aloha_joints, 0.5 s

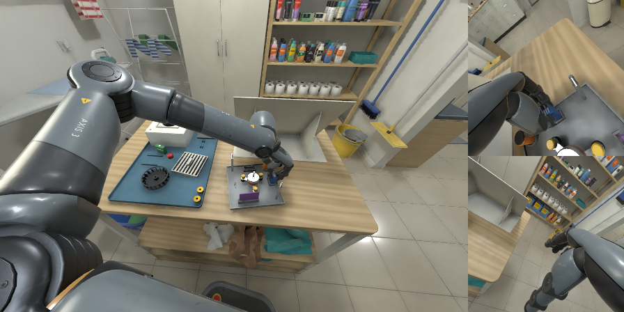R joints 6 81 52 104 -94 111 -172, 379 -419 372, 1 0 -100, 100 0 1, 96, tips 17 -13 122, 29 106 123, 6 107 125, -18 107 121. L joints 98 48 -99 111 93 -40 11, 511 -36 47, -7 16 -98, -33 93 18, 10, tips 17 -33 124, 25 -60 125, 6 -59 125, -14 -43 57. Torso joints 595. Base. Head 15 45. Camera 128 20 512, 68 18 -71, 25 -97 0
[1.704, 0.840, -1.728, 1.932, 1.626, -0.690, 0.188, 0.11, 0.017, -0.033, 0.124, 0.025, -0.060, 0.125, 0.006, -0.059, 0.125, -0.014, -0.043, 0.057, 0.111, 1.413, 0.906, 1.807, -1.642, 1.945, -3.006, 1.00, 0.017, -0.013, 0.122, 0.029, 0.106, 0.123, 0.006, 0.107, 0.125, -0.018, 0.107, 0.121, 0.595, 0.000, 0.000, 0.000, 0.254, 0.790]

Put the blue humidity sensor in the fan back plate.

[1.626, 0.956, -1.751, 2.041, 1.408, -0.485, 0.282, 0.00, 0.021, -0.057, 0.114, 0.024, -0.047, 0.120, 0.006, -0.048, 0.119, -0.013, -0.043, 0.056, 0.111, 1.413, 0.904, 1.804, -1.643, 1.943, -3.007, 1.00, 0.017, -0.013, 0.122, 0.029, 0.106, 0.124, 0.006, 0.107, 0.125, -0.018, 0.107, 0.121, 0.595, 0.000, 0.000, 0.001, 0.255, 0.790]
